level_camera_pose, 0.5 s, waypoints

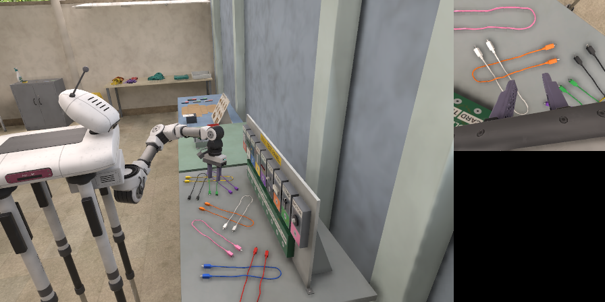R -92 676 1166, -8 99 -11, -81 0 59, 42. Base. Camera 879, -2 42 91, 100 4 0
R477669542492599489419500559042 B500500500

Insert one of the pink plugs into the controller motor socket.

R485677517500597477400500498042
